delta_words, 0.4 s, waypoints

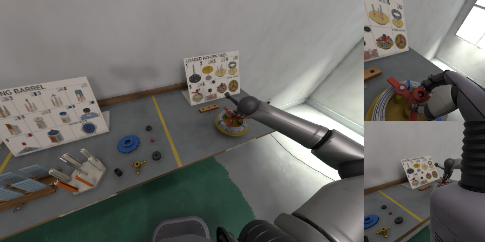R 279 430 458, -19 91 37, 86 -3 51, 20, tips 12 22 104, 20 55 105, 5 55 105, -9 36 46. Base. Head -7 47. Camera 550, 0 73 68, 100 0 0

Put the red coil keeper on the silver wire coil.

R down 19 tipaway 0 close 15t502519494i499491497m500489495r500500500 B500500500
